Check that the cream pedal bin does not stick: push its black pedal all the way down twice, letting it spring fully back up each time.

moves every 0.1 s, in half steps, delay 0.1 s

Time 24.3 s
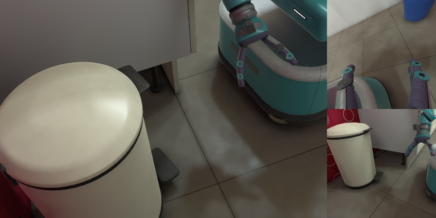C551 R546667413533563429406529482106t500437622i510562623m490562623e519566449

hold
Rt500506503i500497501m500497501
Rt500527508i500483506m500483506
Rt500555507i500465509m500465509
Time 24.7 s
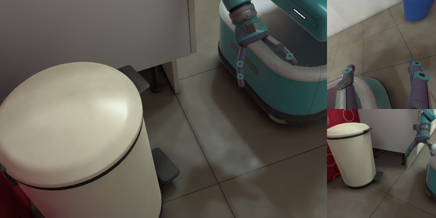C551 R546667413533563429406529482106t500437623i510562623m490562623e519566449

Rt500576494i500454507m500454507
Rt500574479i500458502m500458502
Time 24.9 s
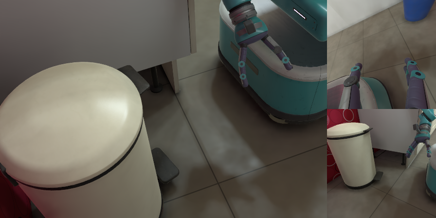C551 R546667413532563429406529482075t500460630i510549628m490549628e519566449

Ri500472499m500472499
Rt500521488i500489499m500489499
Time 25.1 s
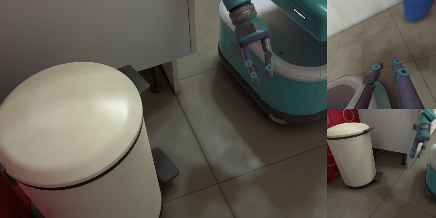C551 R546667413532563429406529482000t500509625i510522632m490522632e519566449

Rt500508495i500495499m500495499
Rt500504497i500485492m500485492
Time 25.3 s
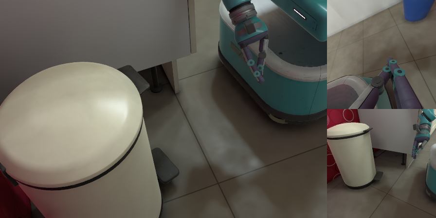C551 R546667413532563429406529482000t500517621i510519632m490519632e519566449

Rt500493501i500486477m500486477
Rt500488500i500489464m500489464
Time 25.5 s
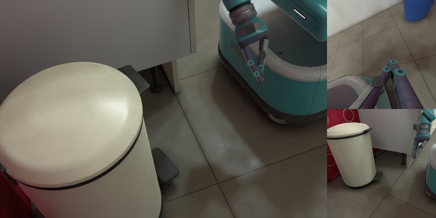C551 R546667413532563429406529482000t500517621i510517632m490517632e519566449

Rt500487500i500497465m500497465
Rt500485502i500503479m500503479
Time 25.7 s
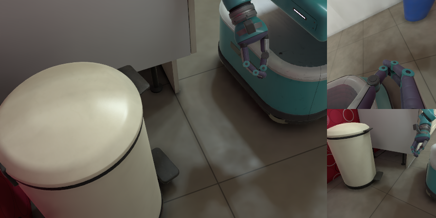C551 R546667413532563429406529482000t500516619i510507616m490507616e519566449

Ri500500484m500500484
Rt500479513i500499488m500499488
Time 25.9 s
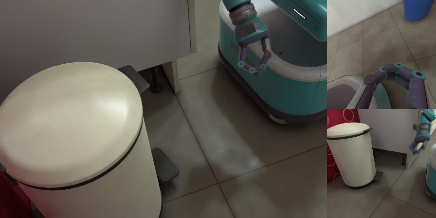C551 R546667413532563429406529482000t500522608i510511604m490511604e519566449

Rt500479514
R493506494503504501500
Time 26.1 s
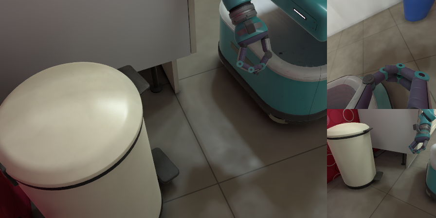C551 R546667413532563429406529482000t500522605i510512601m490512601e519566449

R486516487506510504500t500478516i500498491m500498491
R473528477510518509500t500478517
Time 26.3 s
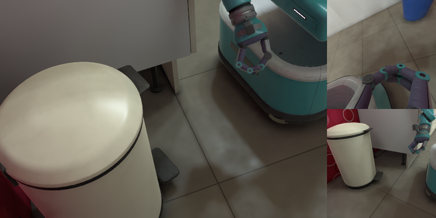C551 R545667412531564429405528484000t500522604i510513601m490513601e519566449

R461538471514524512500i500499491m500499491
R452544468514530512500
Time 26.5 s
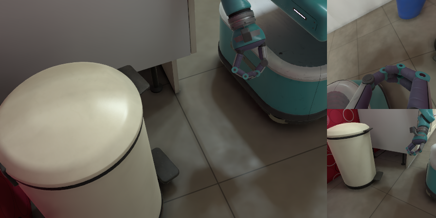C551 R542671410524567430404525492000t500522604i510513601m490513601e520567446

R444548470512532512500
R435552475507534512500t500477518
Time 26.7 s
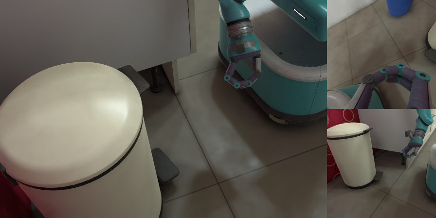C551 R536676406514571431402522503000t500523603i510513600m490513600e521569442

R430556480505536511500t500477517
R426556484505536511500t500477518i500499491m500499491
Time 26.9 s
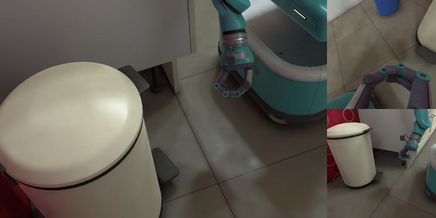C551 R529681404503573432403518516000t500523603i510513600m490513600e522573439

R424556489503536512500t500477518
R420558495501536513500
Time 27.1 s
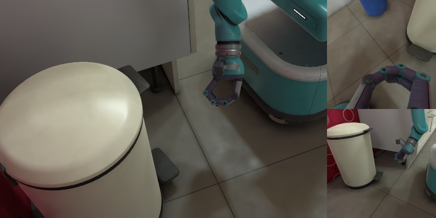C551 R521687402492574434405514528000t500519607i510513597m490513598e521578437

R419560498499536513500t500488508
R418558500498534512500t500495503i500499499m500499499
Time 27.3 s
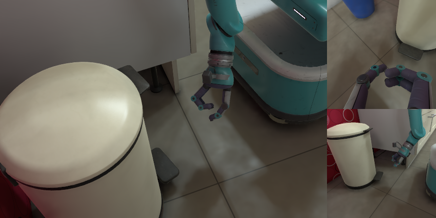C551 R513693402480574435409510539000t500502620i510512592m490512592e520584436

R419558504499534513500
R424552506501534513500t500499501
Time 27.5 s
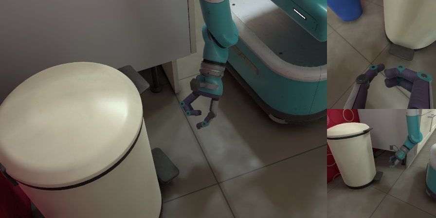C551 R504699402470572438414507550000t500499622i510512591m490512591e519591435

R433548505500532511500i500499500m500499500
R447536503499526509500t500501500
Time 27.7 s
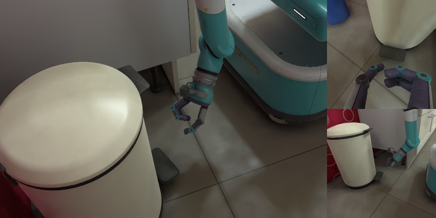C551 R496705402460571442420504560000t500499622i510511591m490511591e519597435

R462526503501520508500i500499500m500499500
R478514500502512506500
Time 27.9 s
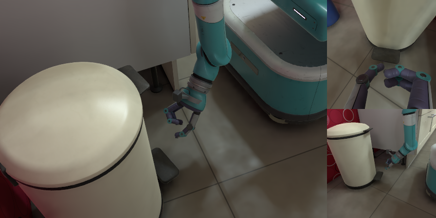C551 R491708402453570445425502566000t500499622i510511591m490511591e519602435

hold
Ri500499500m500499500
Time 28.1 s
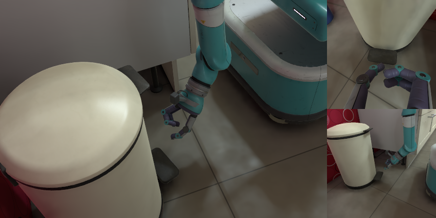C551 R489710402451569448427500569000t500499622i510510591m490510591e520604434

hold
hold
R492506492
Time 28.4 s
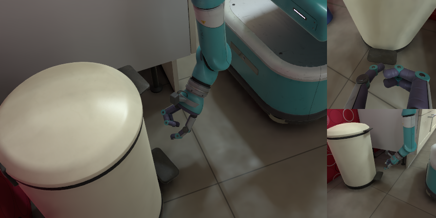C551 R489710402450569448427500569000t500499622i510510591m490510591e520604434

R480514478
R471526469
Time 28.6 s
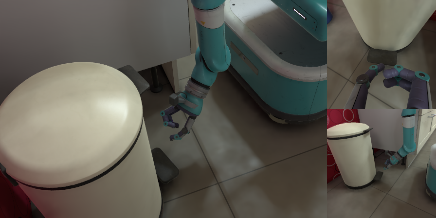C551 R488710401450569448427500569000t500499622i510509591m490509591e520605434

R468534466
R472540471
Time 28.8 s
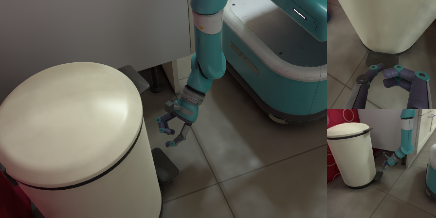C551 R485713398450569448427500569000t500499622i510509591m490509591e521608433

R481544480
R491542489
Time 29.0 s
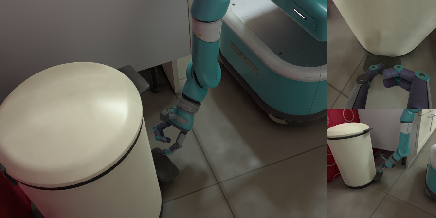C551 R482718395450569448427500569000t500499622i510509591m490509591e522613433

R496538495
R501532497
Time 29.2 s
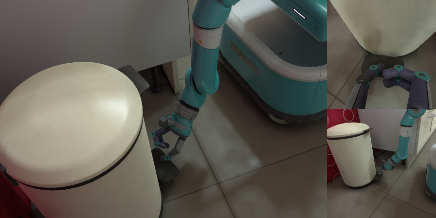C551 R482722394450569448427500569000t500499622i510509591m490509591e523618434

R504530498
R504528500
